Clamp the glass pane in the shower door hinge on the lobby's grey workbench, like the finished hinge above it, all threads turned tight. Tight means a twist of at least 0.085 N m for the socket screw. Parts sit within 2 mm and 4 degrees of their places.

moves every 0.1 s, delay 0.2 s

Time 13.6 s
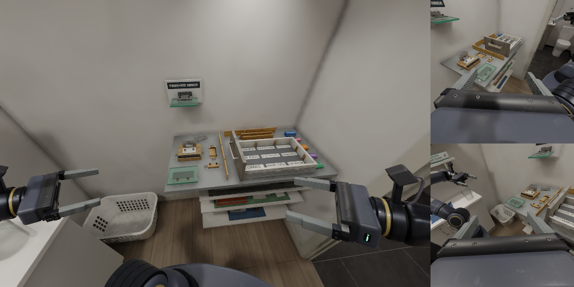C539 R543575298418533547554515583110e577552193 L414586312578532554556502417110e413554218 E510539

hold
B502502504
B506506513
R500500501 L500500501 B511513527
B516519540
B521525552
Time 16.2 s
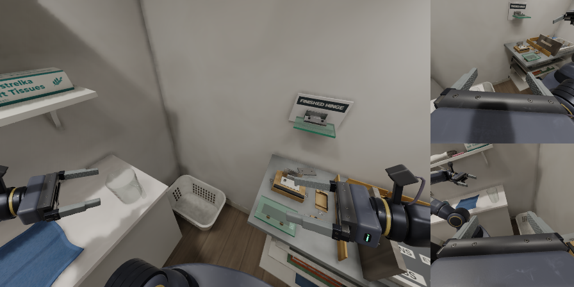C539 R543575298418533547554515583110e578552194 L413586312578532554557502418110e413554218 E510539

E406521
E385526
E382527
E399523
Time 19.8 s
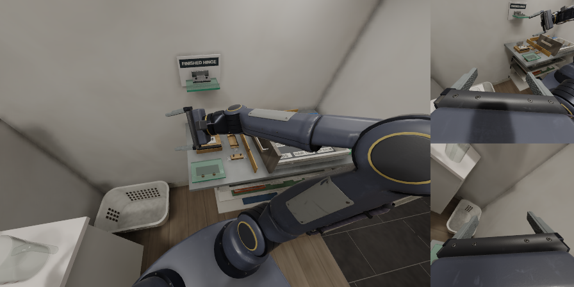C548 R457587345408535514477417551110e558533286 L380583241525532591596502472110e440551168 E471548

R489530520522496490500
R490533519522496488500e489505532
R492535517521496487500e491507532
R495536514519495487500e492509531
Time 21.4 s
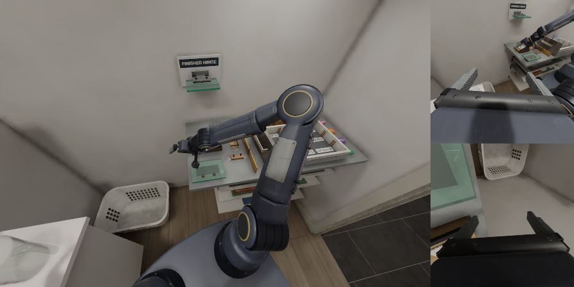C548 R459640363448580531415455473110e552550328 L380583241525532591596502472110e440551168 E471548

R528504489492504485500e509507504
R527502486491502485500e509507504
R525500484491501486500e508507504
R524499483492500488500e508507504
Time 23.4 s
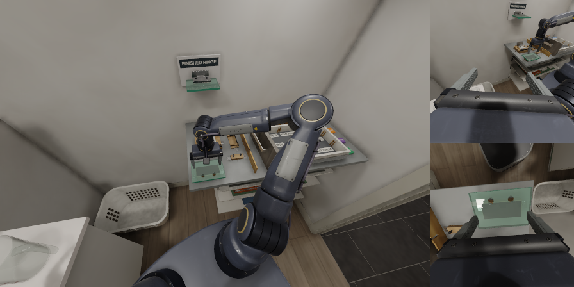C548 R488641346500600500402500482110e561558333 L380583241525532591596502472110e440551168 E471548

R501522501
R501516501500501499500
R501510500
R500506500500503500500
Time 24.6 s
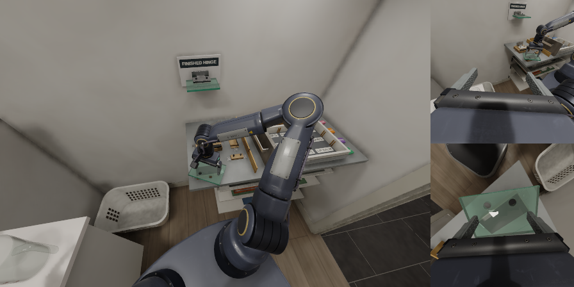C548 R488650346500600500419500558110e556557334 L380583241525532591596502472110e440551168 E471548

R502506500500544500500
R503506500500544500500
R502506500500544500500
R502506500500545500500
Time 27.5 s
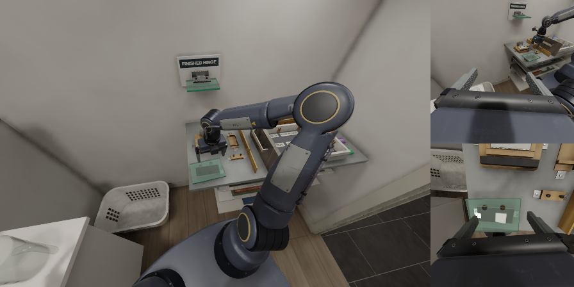C548 R494636357493600507592504539110e555540312 L380583241525532591596502472110e440551168 E471548

R517490530507483505500
R517490530507482505500
R517490530507482505500
R517490530507482505500
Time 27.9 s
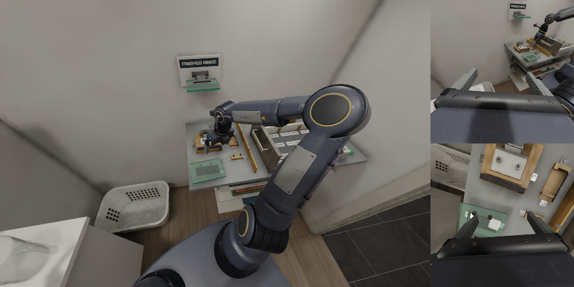C548 R502631371482597514577505563110e559540310 L380583241525532591596502472110e440551168 E471548

R517491530507482505500e514509506
R517490530507482505500e520514509
R517491528506483505500e524519512
R516491526506484505500e525522513
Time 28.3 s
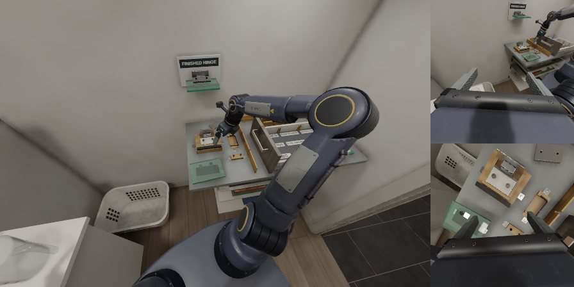C548 R508628382472594517561503579110e564544312 L380583241525532591596502472110e440551168 E471548

R512493520505488504500e521519511
R508495513503492503500e514514508
R503497506502496501500e507507504
hold
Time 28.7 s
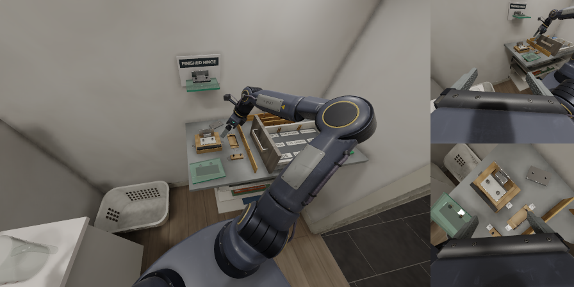C548 R513624392463591517544501590110e573551316 L380583241525532591596502472110e440551168 E471548

hold
hold
hold
hold
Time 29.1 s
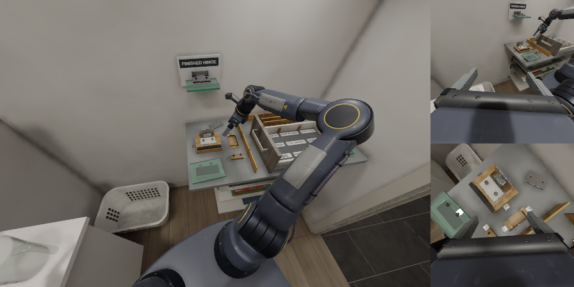C548 R514624393462591518542500591110e573552317 L380583241525532591596502472110e440551168 E471548

L500500500
L501502503499501501500
L502505509498502504500
R501500500 L503508517497503506500
L504512524496505509500e493491511
L506517530495507512500e490488516
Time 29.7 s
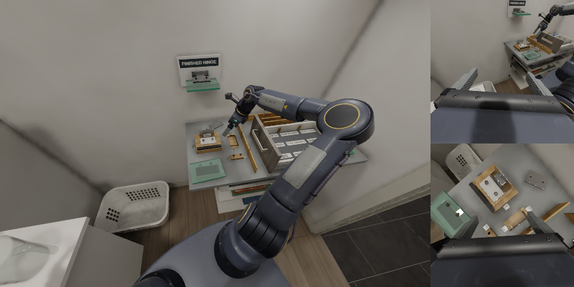C548 R514624393462591518542500591110e573552317 L381585245526536590595506470110e439550169 E471548

L508522535494509514500e489487518
L511527539493511516500e487486520
L515532543492513519500e485485524
L518537545491514520500e485484528
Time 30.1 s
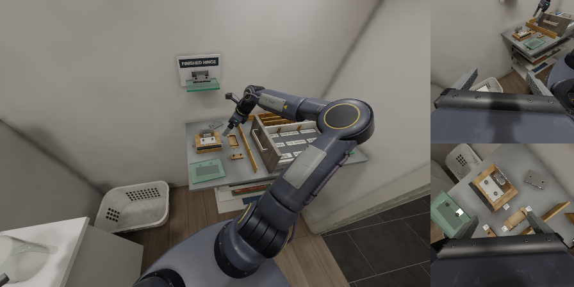C548 R514624393462591518542500591110e573552316 L384594260529549582588521457110e434545176 E471548

L520540545491515521500e483485531
L520540544492516522500e483486533
L521539544494515522500e483487535
L521538544495514522500e484488538
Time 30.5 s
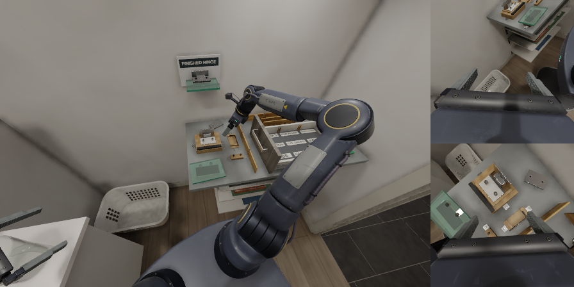C548 R514624393462591518542500591110e573552316 L392610278528567569567537436110e427539189 E471548

L521533543496511521500e485490538
L521530545498510521500
L522524546501508519500
L526520547504506518500
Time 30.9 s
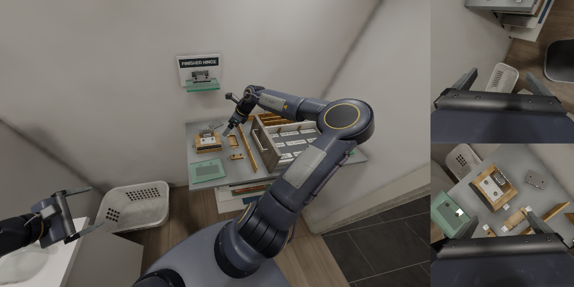C548 R514624393462591518542500591110e573552316 L401626300516579559538551423110e420534205 E471548

L529515546506505516500
L534513544508505515500
L539510542510505513500
L543507537511504511500e497503542
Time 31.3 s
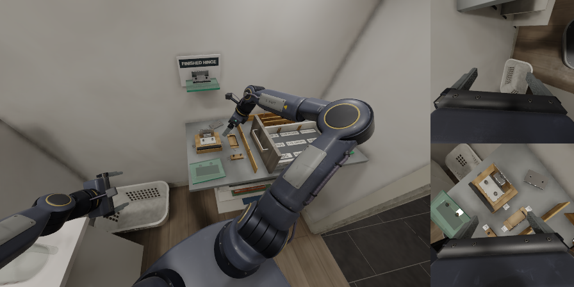C548 R514624393462591518542500591110e573552316 L412633317504577564520562424110e417533224 E471548

L548504533512505510500e502504544
L553501528514506508500
L553500520514506506500
L554499514514506504500e508509541
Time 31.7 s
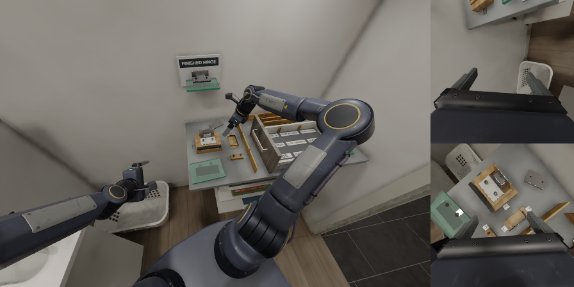C548 R514624393462591518542500591110e573552316 L431635331499566575504575434110e417534242 E471548

L555497508514506502500e509511540
L552496502513505501500e510512538
L550494498513505500500e513513536
L547493494513505498500e514513534
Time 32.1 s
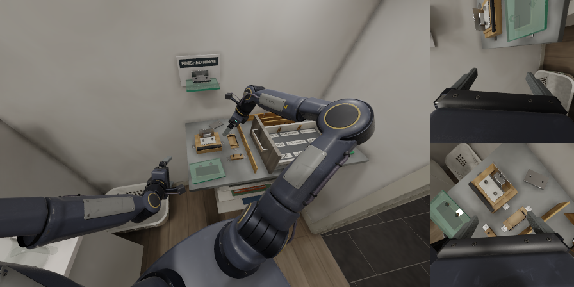C548 R514624393462591518542500591110e573552316 L454635335503550586496586450110e421538258 E471548

L543492490512505497500e514514531
L538491487511504496500e514513528
L534490486510504496500e514513525
L529491485509503496500e513512523
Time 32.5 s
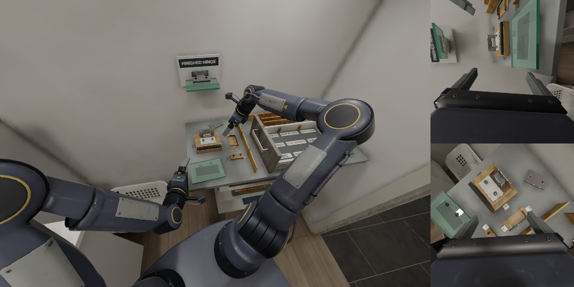C548 R514624393462591518542500591110e573552316 L472632332510535593496594465110e427544271 E471548

L525491485508502496500e512512521
L520492486506502496500e511512517
L517492487505502496500e510510513
L513493488505502496500e509509511
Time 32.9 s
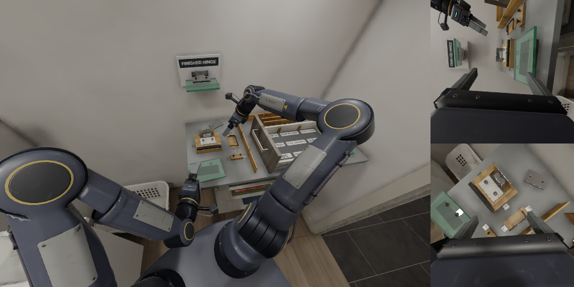C548 R514624393462591518542500591110e573552316 L483628327515524596500597476110e432549279 E471548

L510495490504501497500e507508509
L507496493503501498500e505506506
L504497495e504503504
Le502501502
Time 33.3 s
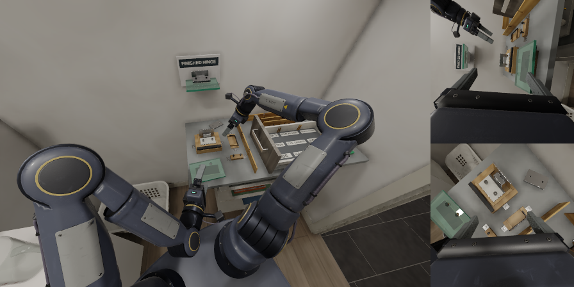C548 R514624393462591518542500591110e573552316 L488626323518518597504598481110e435552283 E471548

hold
hold
hold
hold
hold
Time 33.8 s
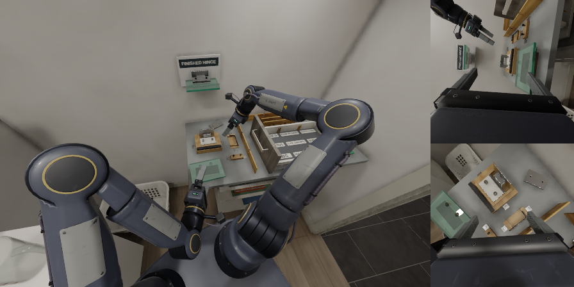C548 R514624393462591518542500591110e573552316 L488626323518518597504598481110e436552284 E471548

L500499498
L499498497
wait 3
L500503499500500500460
L500506500500500499460
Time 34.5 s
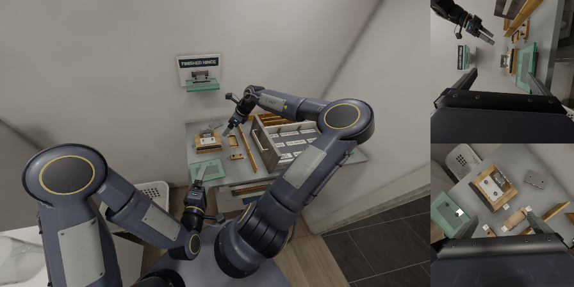C548 R514624393462591518542500591110e573552316 L488626322518518597504598481110e436552283 E471548

L500510501500500499460
L500514502
L500517502501499500460
L500518502501499500467
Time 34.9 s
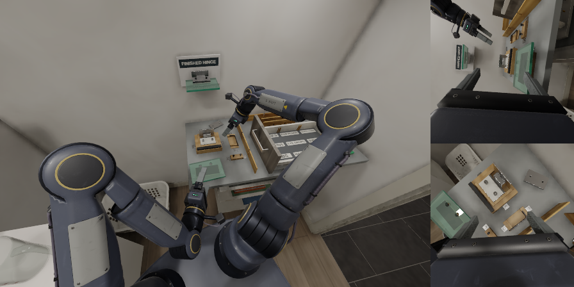C548 R514624393462591518542500591110e573552316 L488630323518518597505598481083e438556287 E471548

L500517502
L500518502
L500518503
L500517503
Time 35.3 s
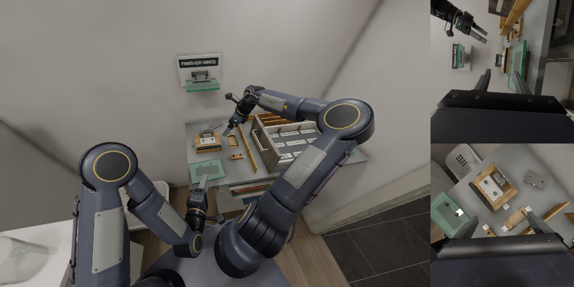C548 R514624393462591518542500591110e573552316 L488639325518517597505598482050e442564294 E471548

L500516503
L500516504
L501513509
L502510514
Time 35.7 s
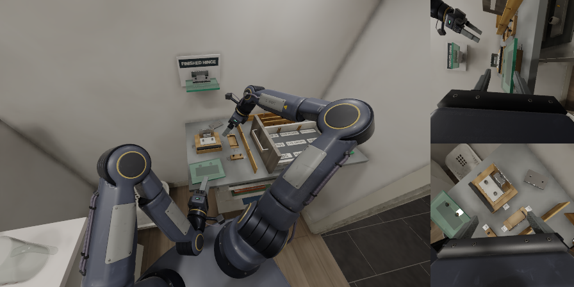C548 R514624393462591518542500591110e573552316 L489645327518517597505598482050e445571299 E471548

L503506518
L504504519
L503502514
L502501509
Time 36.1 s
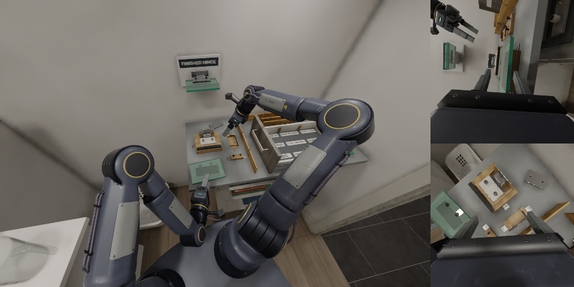C548 R514624393462591518542500591110e573552316 L490648334517517597505598482050e444573300 E471548

hold
hold
L500499499
hold
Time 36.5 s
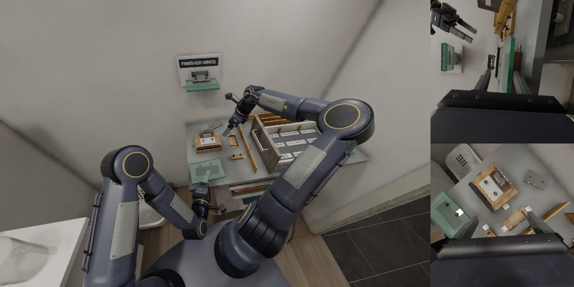C548 R514624393462591518542500591110e573552316 L490649337518517597505598482050e443573300 E471548

L499499499500500500460
L499500499500500500460
L499500499500500500460
L500499498
L500499498
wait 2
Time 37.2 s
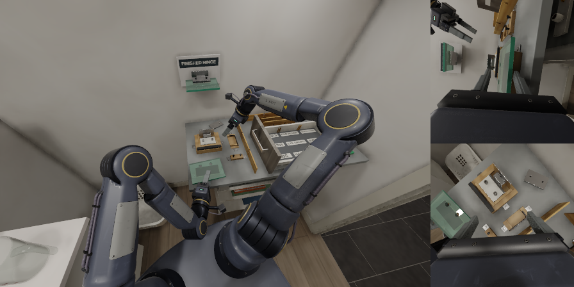C548 R514624393462591518542500591110e573552316 L490649337518517597505598482042e443573300 E471548

L499499499500500500465
hold
hold
hold
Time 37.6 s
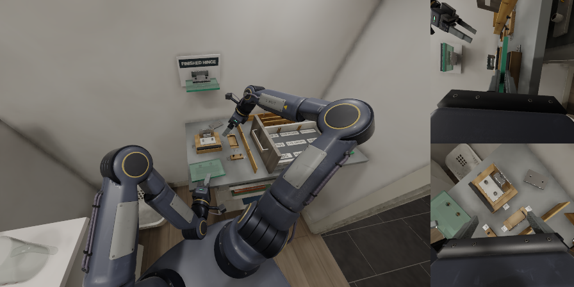C548 R514624393462591518542500591110e573552316 L490649337518518597505598481011e443573300 E471548

hold
L500499499
L500496500
L500493501
L502487505500501499500
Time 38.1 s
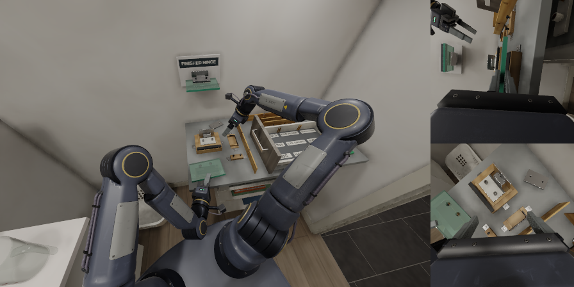C548 R514624393462591518542500591110e573552316 L490649337517518597504598481010e443572299 E471548

L504482511499502499500
L508478518498503499500
L511479523497505499500
L511482528497505499500
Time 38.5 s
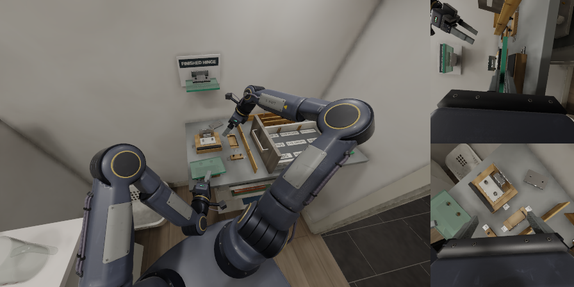C548 R514624393462591518542500591110e573552316 L492643342520521596506597477010e438565295 E471548

L506488530497503499500
L500492533499502500500
L496497534
L493499535
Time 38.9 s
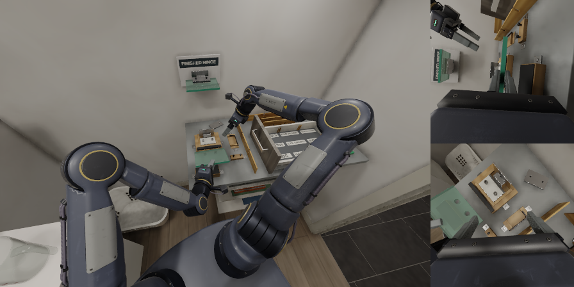C548 R514624393462591518542500591110e573552316 L495638353525526593506596471010e433561291 E471548

L493500535
L492500535
L493500532
L495499524
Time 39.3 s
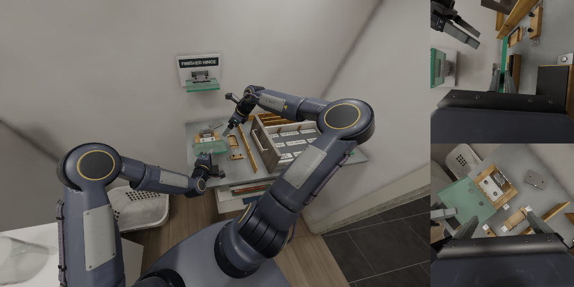C548 R514624393462591518542500591110e573552315 L493639368526526593505596471010e430565293 E471548

L496499515
L498499506
L499498501
hold
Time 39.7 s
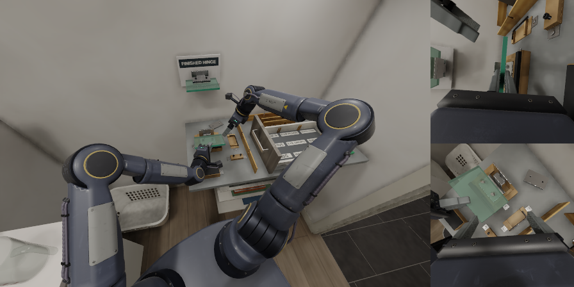C548 R514624393462591518542500591110e573552315 L491639378526526593505596472010e429567295 E471548

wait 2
L499499499
L499500500502500499500
L498502502
L498504502
